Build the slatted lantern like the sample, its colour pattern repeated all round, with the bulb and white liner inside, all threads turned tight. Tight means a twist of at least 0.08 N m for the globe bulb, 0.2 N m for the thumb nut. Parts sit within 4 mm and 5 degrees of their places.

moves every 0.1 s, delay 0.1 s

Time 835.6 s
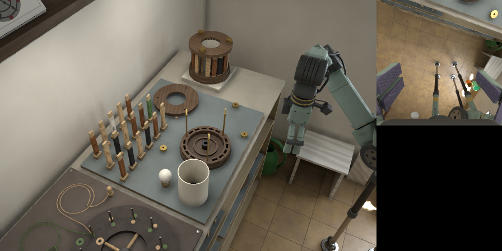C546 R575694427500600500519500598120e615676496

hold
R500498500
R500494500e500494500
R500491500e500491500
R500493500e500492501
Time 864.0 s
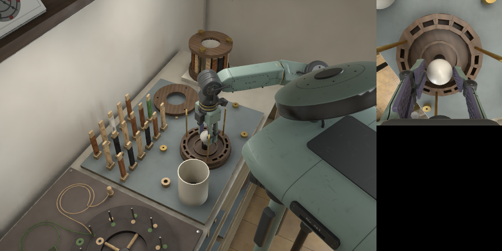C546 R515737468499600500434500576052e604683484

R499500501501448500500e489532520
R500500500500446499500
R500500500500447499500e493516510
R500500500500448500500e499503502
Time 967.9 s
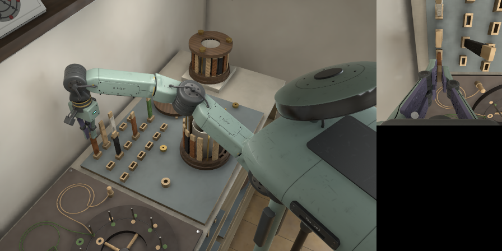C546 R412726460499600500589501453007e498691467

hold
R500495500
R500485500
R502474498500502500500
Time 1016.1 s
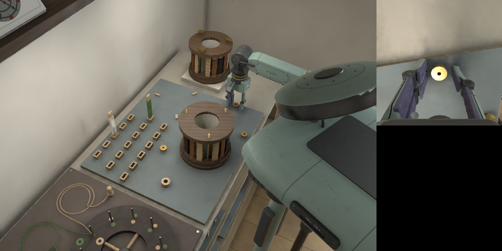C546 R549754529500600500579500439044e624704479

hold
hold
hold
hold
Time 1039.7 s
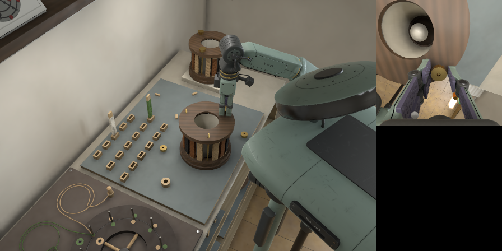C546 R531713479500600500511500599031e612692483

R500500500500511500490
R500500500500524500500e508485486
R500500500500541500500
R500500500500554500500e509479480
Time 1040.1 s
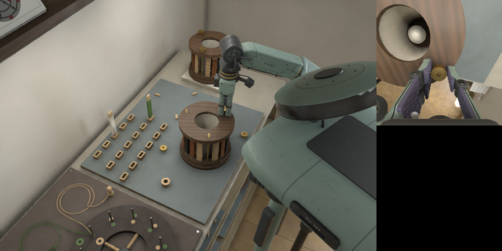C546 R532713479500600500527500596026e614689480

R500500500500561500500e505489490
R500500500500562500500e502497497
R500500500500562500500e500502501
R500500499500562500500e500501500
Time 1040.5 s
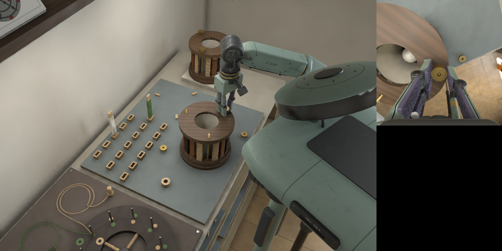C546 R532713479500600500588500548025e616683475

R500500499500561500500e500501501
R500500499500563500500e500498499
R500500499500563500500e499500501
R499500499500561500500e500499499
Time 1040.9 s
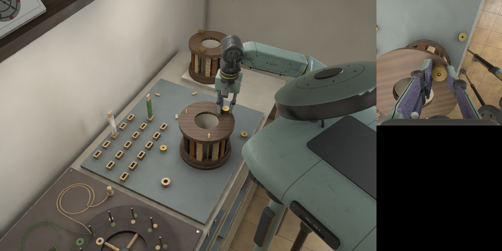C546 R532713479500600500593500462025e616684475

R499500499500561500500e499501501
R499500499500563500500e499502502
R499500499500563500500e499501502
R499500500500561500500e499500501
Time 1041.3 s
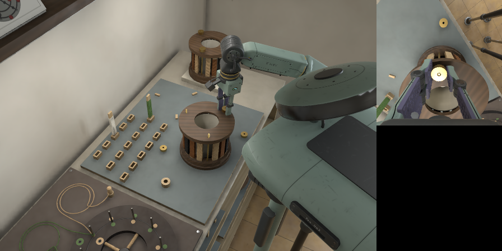C546 R532713479500600500531500405025e616684475

R499500500500562500500e499499500
R499500500500563500500e499500501
R499500500500563500500e500500500
R499500500500561500500e499500501
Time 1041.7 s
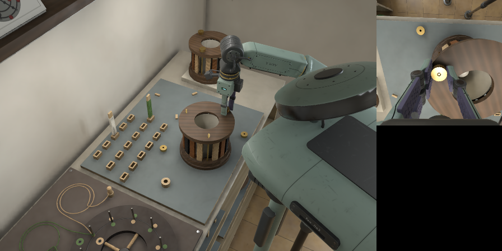C546 R532713479500600500447500415025e616684476

R499500501500562500500e500500500
R499500501500562500500e500500500
R499500501500561500500e500500500
R499500501500562500500e500500501
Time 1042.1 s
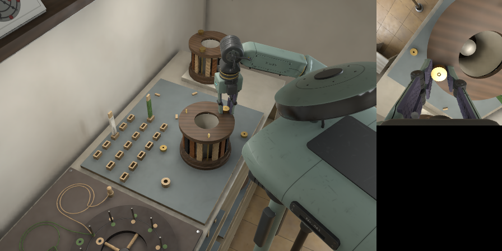C546 R532713479500600500401500486025e616684475

R499500501500561500500e500500500
R500500501500562500500e500501500
R500500501500562500500e500500500
R500500501500558500500e500499500
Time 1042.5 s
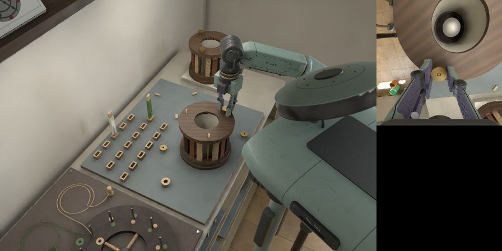C546 R531713479500600500426500567025e616684475

R500500501500538500500e500500500
R500500501500515500500
hold
hold
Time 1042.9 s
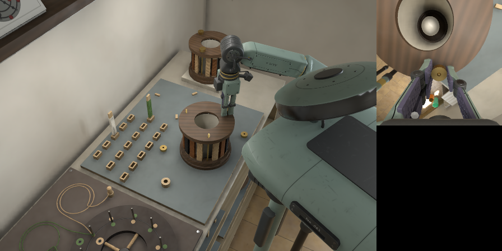C546 R531713479500600500472500596025e616684475

R500500501500489500510e499500501
R500500501500475500507e499501502
R500500500500458500500e499502502
R500500499500446500500e495509509
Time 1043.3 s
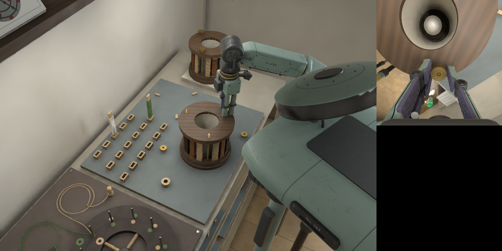C546 R531713479500600500458500591030e616684476

R499500499500440500500e495511511
R499500500500438500500e497506506
R500500500500438500500e499502502
R501500499500438500500e501499499
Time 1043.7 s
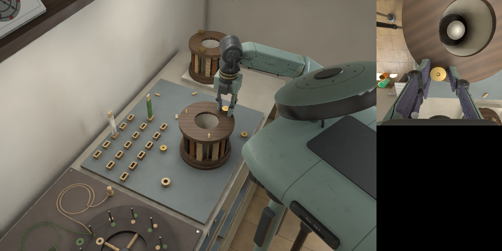C546 R531713479500600500406500533032e615687479

R500500500500438500500e501500500
R500500500500439500500e501499499
R500500500500438501500e500501500
R500500499500438501500e501500499
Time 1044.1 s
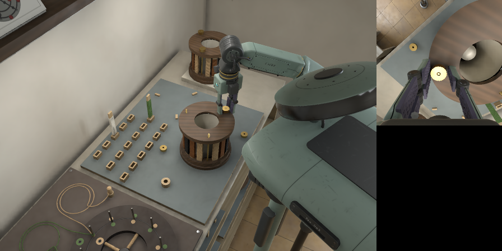C546 R531713479500600500414500449032e615687479

R500500499500438500500e500500500
R501500500500438500500e500499499
R501500500500438500500e500501500
R501500500500437500500e501500499
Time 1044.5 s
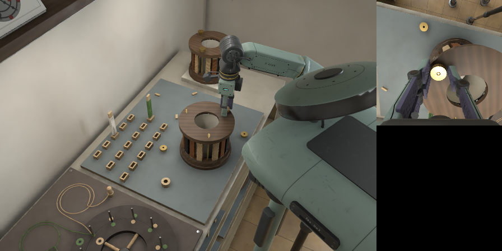C546 R531713479500600500484500401032e615687478

R500500500500438500500e500501501
R500500500500438500500e501499499
R500500500500439500500e500501501
R500500501500438500500e501500500
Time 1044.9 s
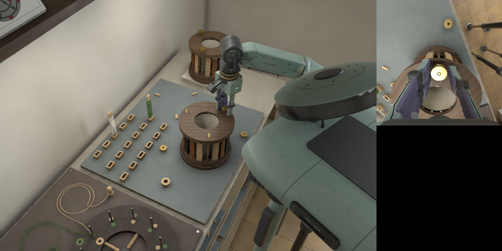C546 R532713479500600500566500425032e615687478

R500500501500438500500e500501501
R500500501500438500500e501499499
R500500500500439500500e500500500
R500500500500437500500e501499499
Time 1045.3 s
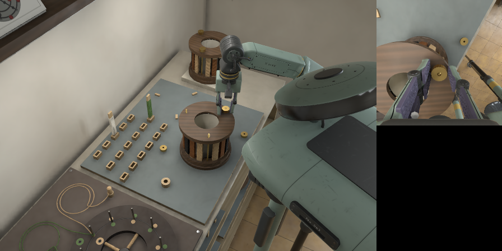C546 R532713479500600500600500502032e615687479

R500500500500438500500e500501501
R500500500500438500500e498503503
R500500500500438500500e492517515
R499500500500442500500e486527523
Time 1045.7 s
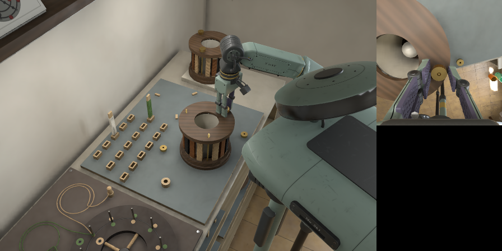C546 R532713479500600500562500578032e615688479

R499501501500462500500
R500501500500485500500
hold
R500500500
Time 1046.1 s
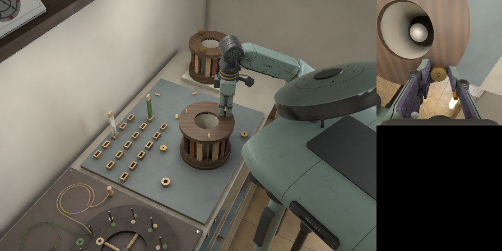C546 R531713479500600500512500599032e611696486

R500500501500502500483
R500500500500511500500
R500500500500523500500e508483487
R500500500500539500500
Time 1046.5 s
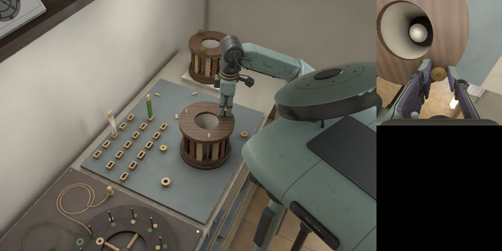C546 R532713479500600500518500598026e611695485

R500500500500552500500
R500500500500559500500e509477479
R500500500500560500500e504488489
R500500500500559500500e501497497
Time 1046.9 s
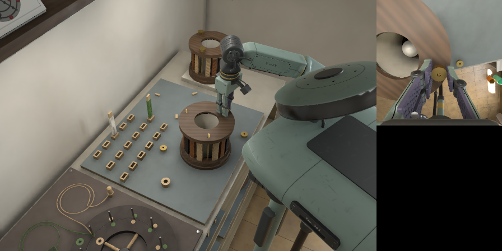C546 R532713479500600500575500566025e616685476

R500500499500559500500e499500500
R500500499500560500500e500499499
R500500499500560500500e499500501
R500500499500559500500e499500501
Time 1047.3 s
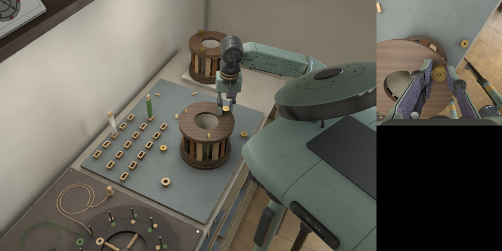C546 R532713479500600500599500488024e616684475

R499500499500559500500e499500501
R499500499500560500500e499500500
R499500499500560500500e499499500
R499500499500561500500e499500501
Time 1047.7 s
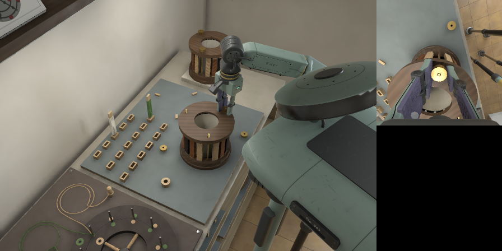C546 R532713479500600500558500419024e616684475

R499500500500561500500e499500501
R499500500500559500500e499498499
R499500500500559500500e499498499
R499500500500560500500e499499500
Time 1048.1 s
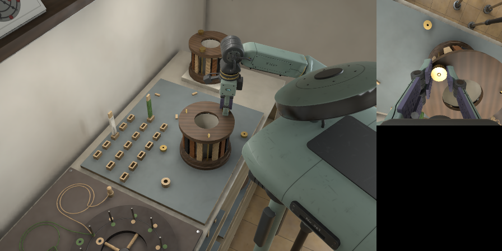C546 R532713479500600500477500403024e616684475

R499500500500560500500e499499500
R499500500500561500500e498501502
R499500500500561500500e498500501
R499500501500561500500e498500501
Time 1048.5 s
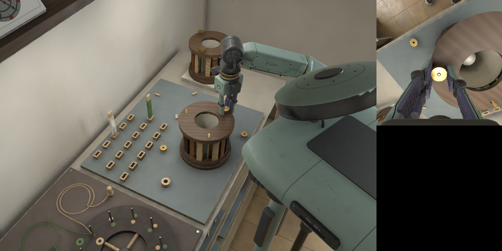C546 R532713479500600500413500451024e616684475

R499500501500561500500e499499500
R499500501500560500500e499498499
R499500500500560500500e499500501
R499500500500562500500e499499500
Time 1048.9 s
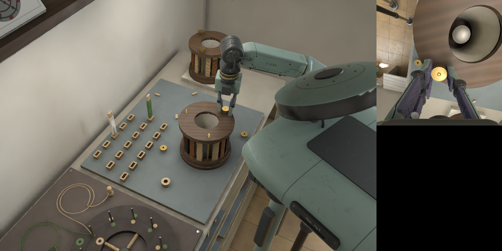C546 R532713479500600500405500533024e616684475

R499500500500558500500e501498498
R499500500500538500500
R499500500500516500500
hold
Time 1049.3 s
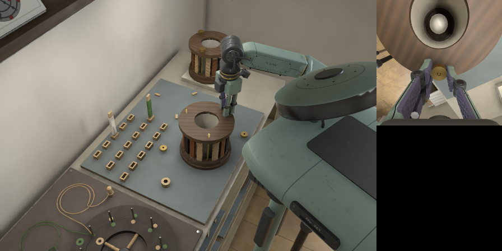C546 R532713479500600500451500587025e616683475

hold
hold
hold
R499500500500512500500e498506506
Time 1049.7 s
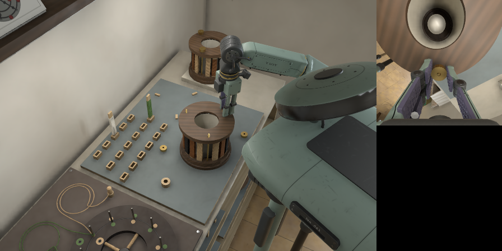C546 R532713479500600500454500589024e616682474

R499500500500521500500e499505505
R499500500500517500500
hold
hold
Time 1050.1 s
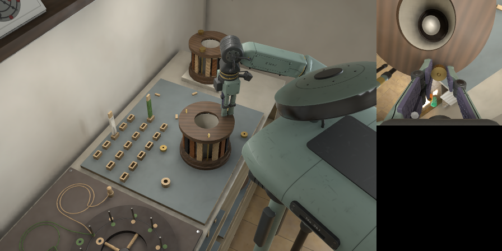C546 R532713479500600500471500596024e616684475

R500500500500490500510e500502501
R500500500500477501507e500502501
R500500500500462500500e499503503
R500500500500451500500e496509509
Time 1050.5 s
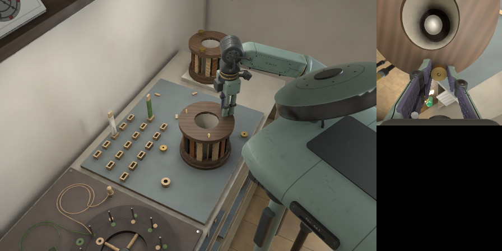C546 R531713479500600500458500591031e616684476

R499500500500445500500e496509509
R499500500500443500500e498505505
R500500499500443500500e499502502
R500500499500442500500e500500500
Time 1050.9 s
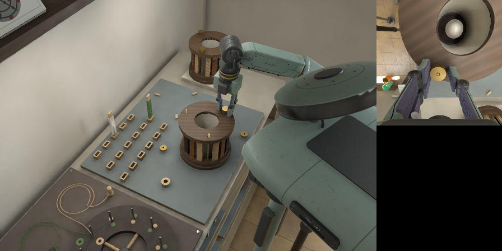C546 R531713479500600500408500540032e615687478

R500500500500442500500e501499499
R500500500500443500500e500501501
R500500500500443500500e500503502
R500500500500443500500e501501500
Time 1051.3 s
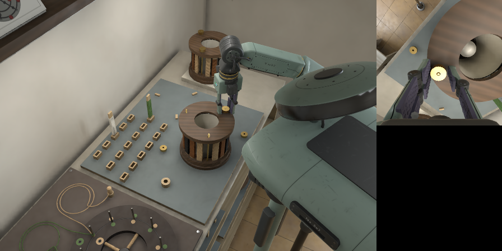C546 R531713479500600500408500460032e615687479

R501500500500442500500e502498497
R501500499500444500500e501500500
R500500499500444500500e500502502
R500500500500446500500e501499499
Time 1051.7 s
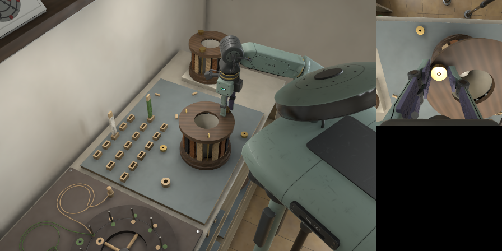C546 R532713479500600500464500407032e615687479

R500501500500466500500e502497496
R500500500500486500500
R500500500
hold
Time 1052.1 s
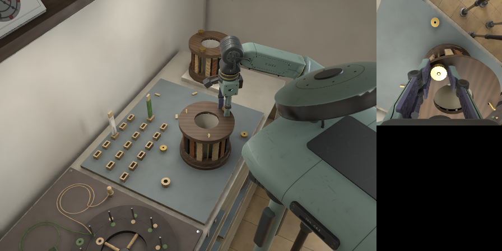C546 R531713479500600500515500401032e615687478

R500500500500502500483
R500500500500511500500
R500500500500524500500
R500500500500538500500e503492493
